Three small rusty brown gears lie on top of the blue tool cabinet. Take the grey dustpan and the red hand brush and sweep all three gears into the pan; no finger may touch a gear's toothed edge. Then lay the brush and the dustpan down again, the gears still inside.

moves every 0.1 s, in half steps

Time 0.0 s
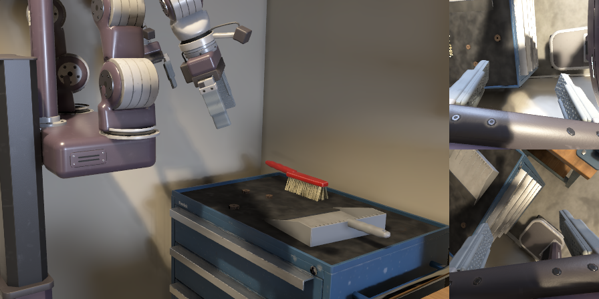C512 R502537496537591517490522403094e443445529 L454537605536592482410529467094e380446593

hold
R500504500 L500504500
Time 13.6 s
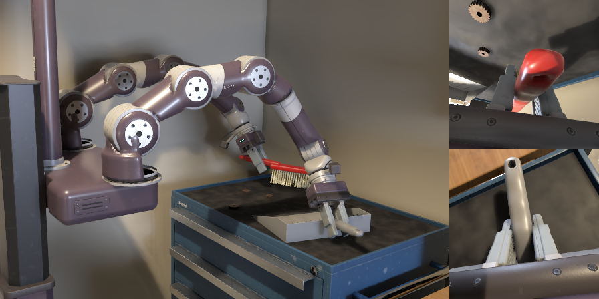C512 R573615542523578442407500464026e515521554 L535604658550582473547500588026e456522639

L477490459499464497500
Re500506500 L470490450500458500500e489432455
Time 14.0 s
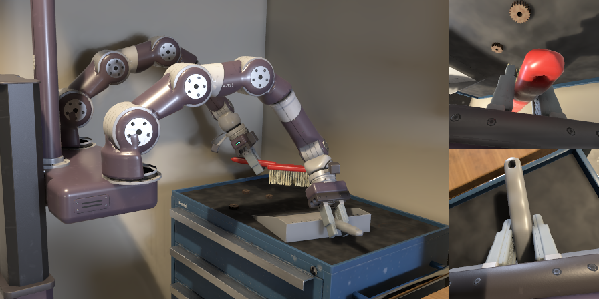C512 R573615542523578442407500464026e515521554 L530603649557582489519500598026e453508630

L465496444497450501500
L464494446500450500500
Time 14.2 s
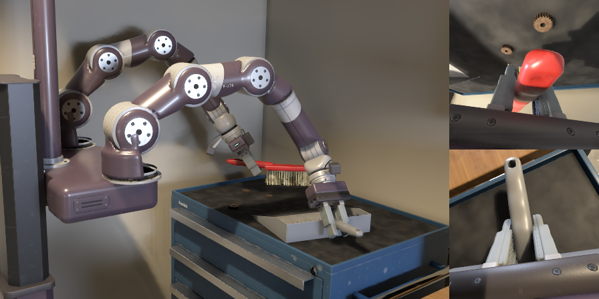C512 R573615542523578442407500464026e515521554 L527603643557582500500501600026e450504623

L462496445500450500500
L462498445500452500500
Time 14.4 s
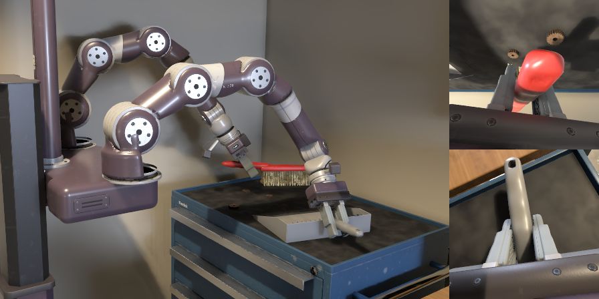C512 R573615542523578442407500464026e515521554 L524602638556582511480500598026e447503615

L463500443498452499500
L465498444498450499500
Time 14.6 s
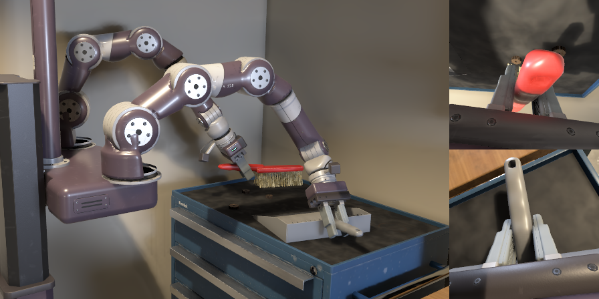C512 R573615542523578442407500464026e515521554 L520603632553582521463500593026e443504608

L465498444498450499500
L465498444498452499500e489508450
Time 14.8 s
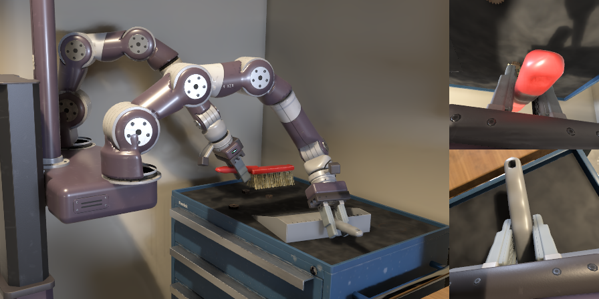C512 R573615542523578442407500464026e515521554 L516603626548583530446501584026e440505602

L465496444501452498500e495510452
L465496444501450498500e503510452
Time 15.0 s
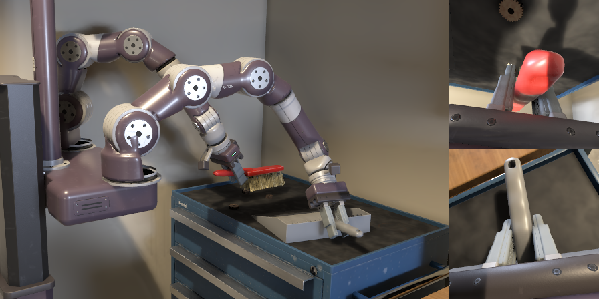C512 R573615542523578442407500464026e514522554 L512603620541583538431501573026e439506597

Re502502501 L466496442501450498500e509512453
L464500441498450499500
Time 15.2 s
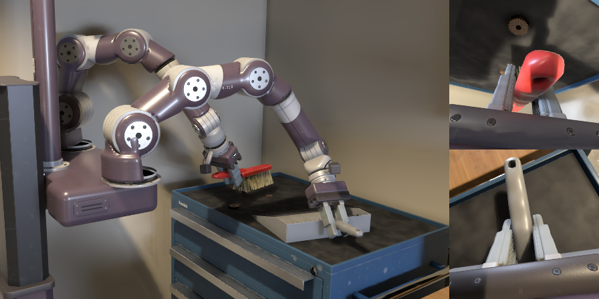C512 R573615542523578442407500464026e514522554 L509603614533583546419501558026e440506592

L464502441499452497500
L464504441501452498500
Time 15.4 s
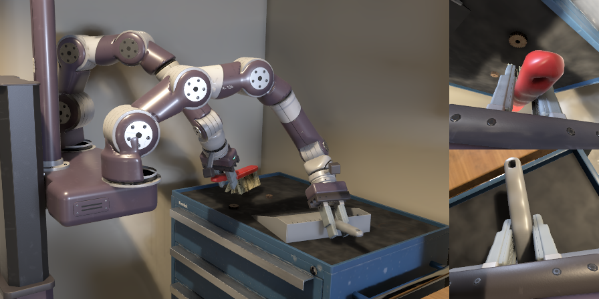C512 R573615542523578442407500464026e514522554 L505603607524583551409501542026e441508588

R497496501 L466504442501452498500
L468504446500454500500
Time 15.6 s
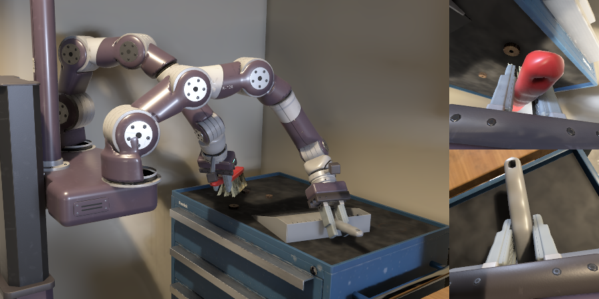C512 R573615542523578442407500464026e514522554 L501604601515583554403501525026e443510583

L476502456500464500500
L482502469501476498500
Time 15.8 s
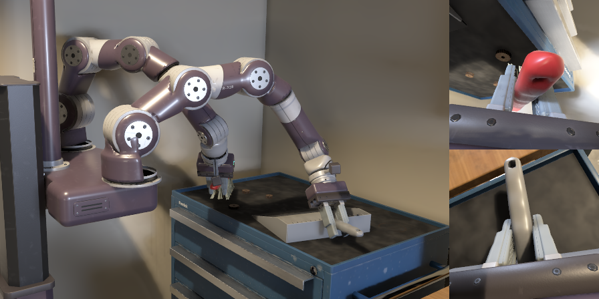C512 R573615542523578442407500464026e514522554 L498605596506583556401500511026e444511580

L491500485501488498500
hold
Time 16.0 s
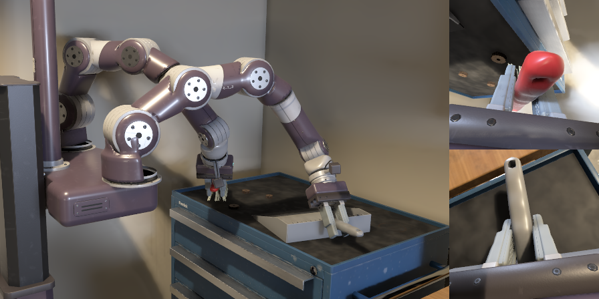C512 R573615542523578442407500464026e514522554 L497605594503583556400501505026e445512579

hold
L499498502501500498500
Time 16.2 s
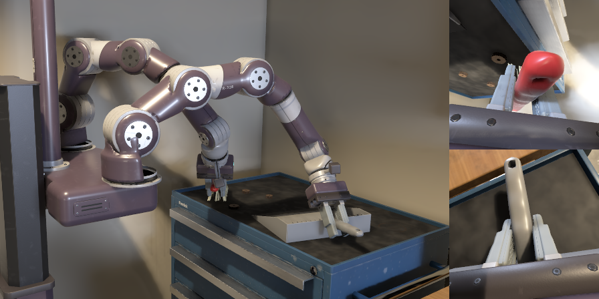C512 R573615542523578442407500464026e514522554 L497605594503583556400500505026e445512579

hold
L497496501503500499500
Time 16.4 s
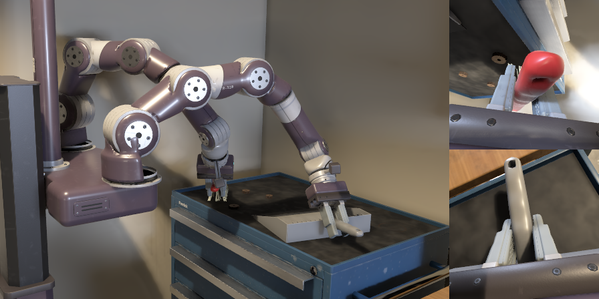C512 R573615542523578442407500464026e514522554 L497605594504583556400501505026e445512579

hold
hold
L497498501
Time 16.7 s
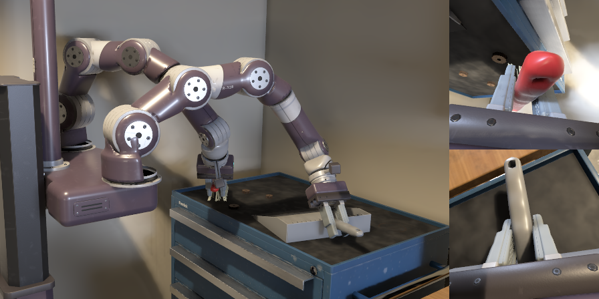C512 R573615542523578442407500464026e514522554 L497605594503583556400501505026e445512579

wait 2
L496498502
hold
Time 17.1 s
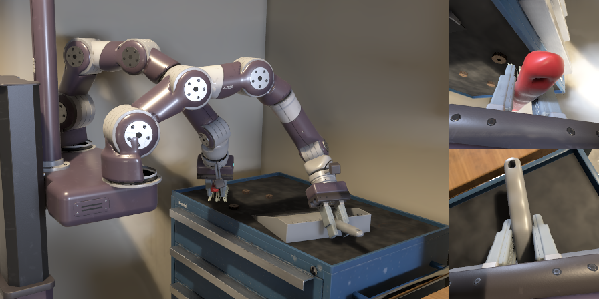C512 R573615542523578442407500464026e514522554 L497605594503583556400501505026e445512579

hold
L497496501
hold
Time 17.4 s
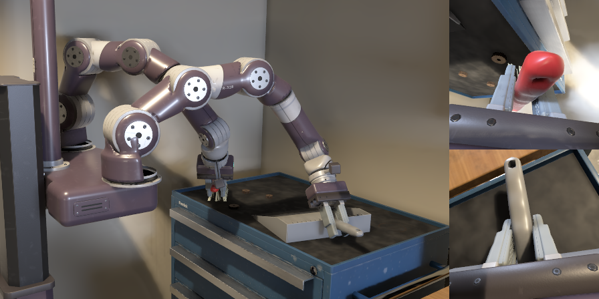C512 R573615542523578442407500464026e514522554 L497605594503583556400501505026e445512579

L500506500
L502526497
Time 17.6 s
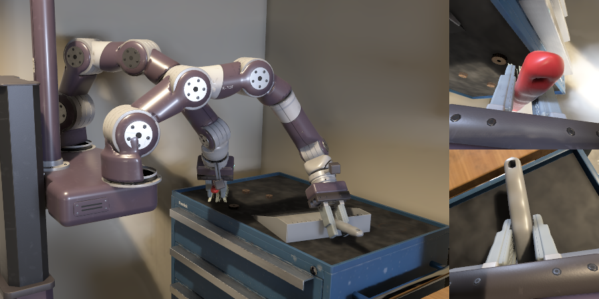C512 R573615542523578442407500464026e514522554 L498607594503583556400501505026e446513579

L514534497502496501500
L529526495502492501500
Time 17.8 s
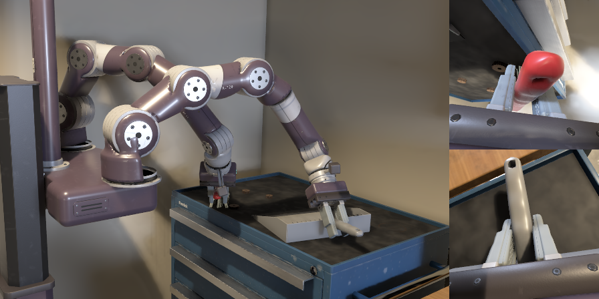C512 R573615542523578442407500464026e514522554 L500611594501583556400500503026e448516578

L547512497
L558504499501500498500
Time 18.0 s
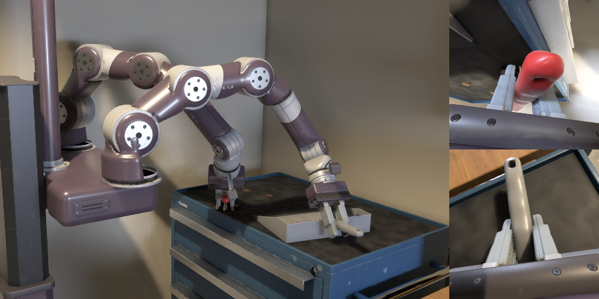C512 R573615542523578442407500463026e514522554 L505612594500582557400499501026e452521577

L557500501501508498500
L547498502499518497500
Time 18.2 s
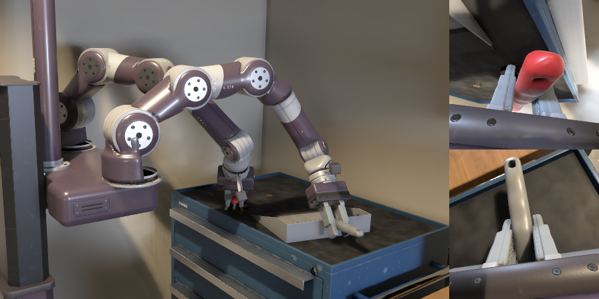C512 R573615542523578442407500463026e514522554 L511612594502582558400499505026e455524577

L537498502498522499500
L531496501498524499500
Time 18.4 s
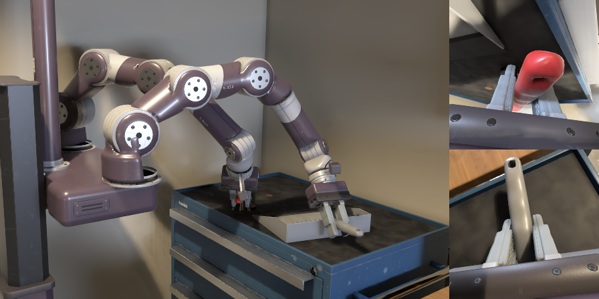C512 R573615542523578442407500464026e514522554 L515612594507582557401500513026e456525577

L524498499498522499500
L520498499498518499500
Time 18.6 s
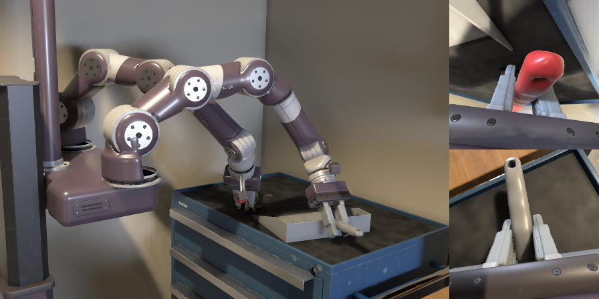C512 R573615542523578442407500464026e514522554 L518612594512582556402500521026e456525577

L510486499498512499500
L495466504498506499500
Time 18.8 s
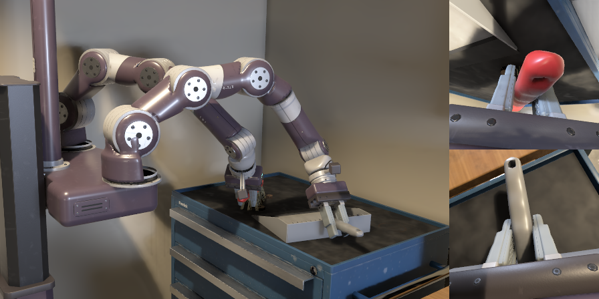C512 R573615542523578442407500464026e514522554 L519611594514582555403500525026e456524578

L479456525500510500500
L462464559502520501500
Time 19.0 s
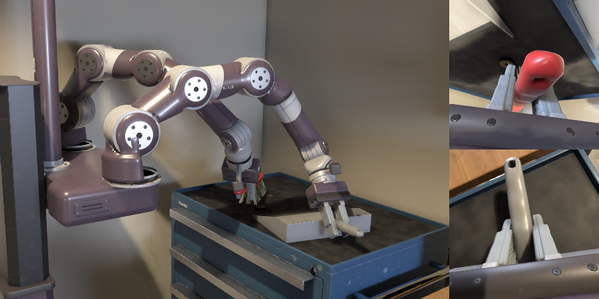C512 R573615541523578442407500464026e514522554 L517606597517583554404500529026e453519579

Re503504502 L454480587502528501500e449450553
L450492599503530499500
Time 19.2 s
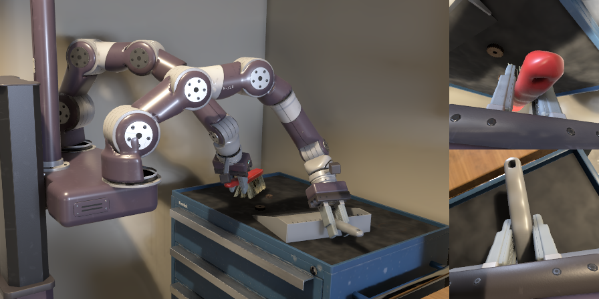C512 R573615542523578442407500464026e514522554 L512605607523583551409501540026e448513585

L451496602503532499500
L450498599502532501500
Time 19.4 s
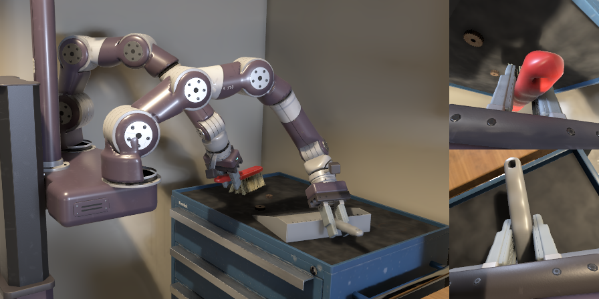C512 R573615542523578442407500464026e514522554 L507605617530583548415501552026e442509591

L451498597502532501500
L453498596503530499500
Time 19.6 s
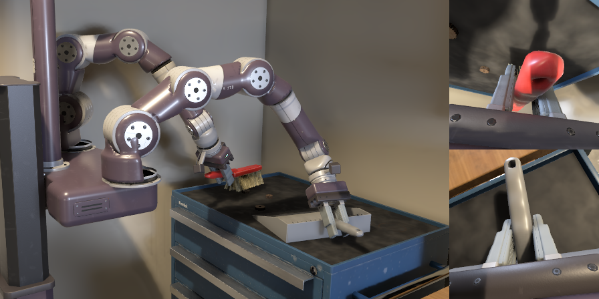C512 R573615542523578442407500464026e515522554 L502605627535583544422500562026e437506598

L457496582503526499500
L465496561503520499500
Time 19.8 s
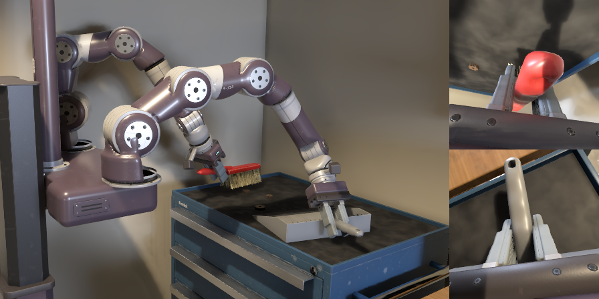C512 R573615542523578442407500464026e515522554 L498605635539583540428500570026e432505603

L478496538503512499500
hold
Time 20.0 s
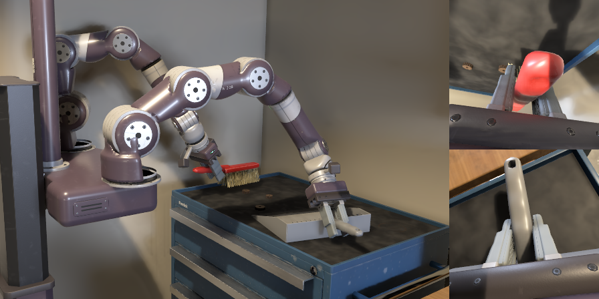C512 R573615542523578442407500464026e515522554 L496605639541583539431500572026e429504606

L498496503
hold
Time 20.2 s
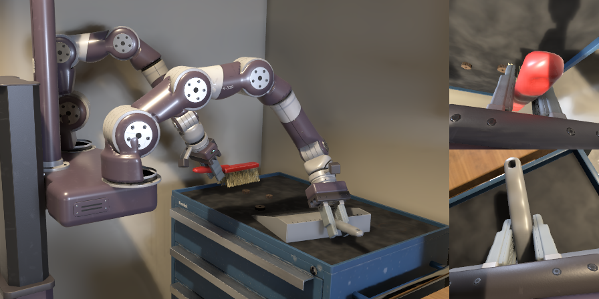C512 R573615542523578442407500464026e515522554 L496605639540583540430499572026e429504606

hold
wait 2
L498494499
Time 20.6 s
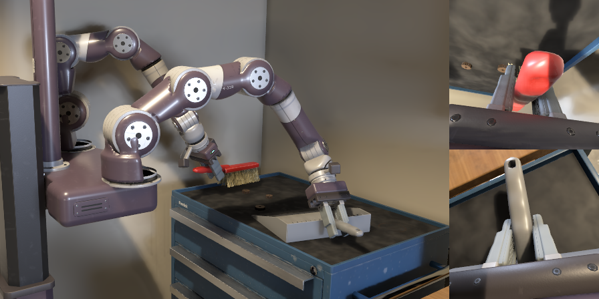C512 R573615542523578442407500464026e515522554 L496605639540583540430500572026e429504606

hold
hold
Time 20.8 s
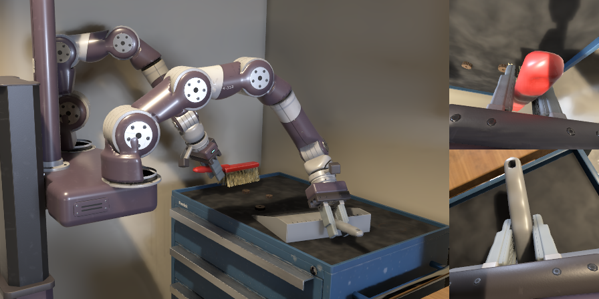C512 R573615542523578442407500464026e515522554 L496605639540583540430500572026e429504606

hold
L499514502502500497500
L501530498503502495500
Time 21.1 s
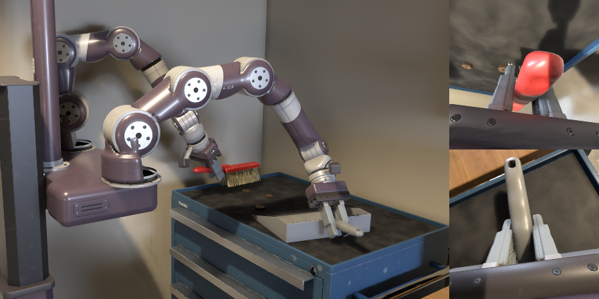C512 R573615542523578442407500464026e515522554 L497606639541582540430500572026e429505606

L507532490503506495500
L512520482502512497500
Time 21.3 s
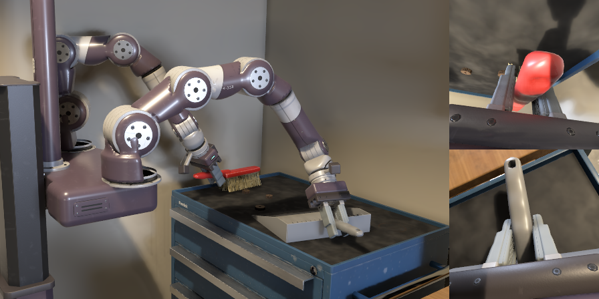C512 R573615542523578442407500464026e514522554 L497610638542581540432500573026e430509605

L519508474501518498500
L522500469501520498500
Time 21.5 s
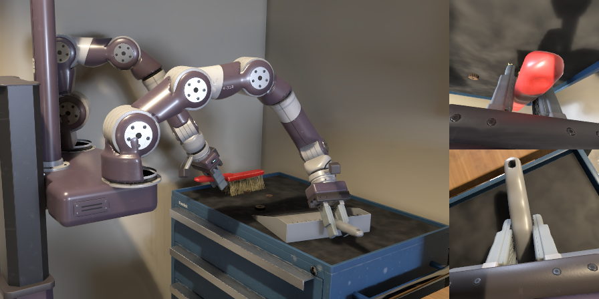C512 R573615542523578442407500464026e515522554 L500612635545581537436500577026e430511605

L522496466501522498500
L522496466501522498500
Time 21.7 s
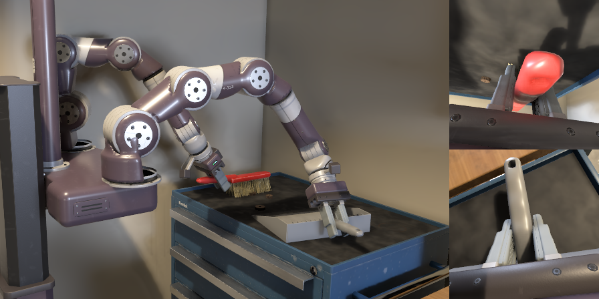C512 R573615542523578442407500464026e514522554 L502612632548581534443500582026e431511604

L519496467501522498500
L517496466499522497500
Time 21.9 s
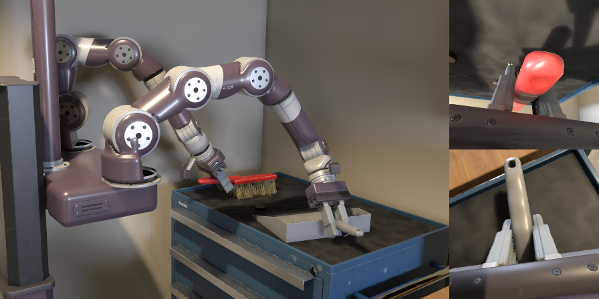C512 R573615542523578442407500464026e514522554 L505612628550581530450499586026e431512604

L516496465498522499500
L516496465500520500500
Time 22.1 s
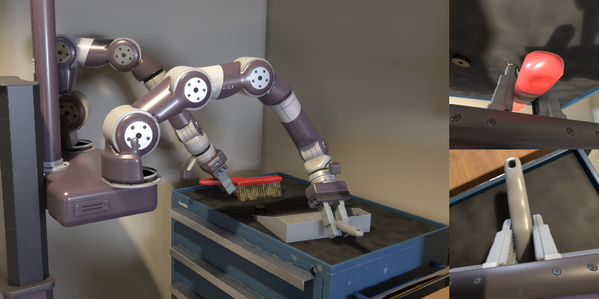C512 R573615542523578442407500464026e515522554 L507612625553581525457500590026e431512603

L515496462501520498500
L514496459501518498500
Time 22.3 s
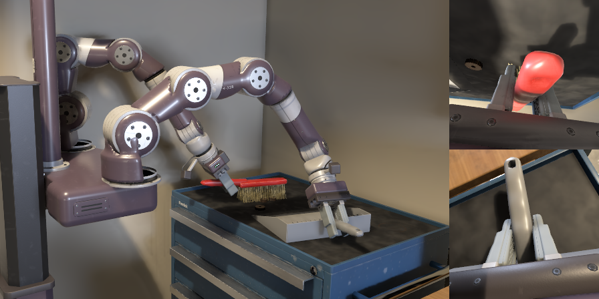C512 R573615542523578442407500464026e515522554 L508612621554581522463499593026e432512602

L517496451
L519496448499498497500
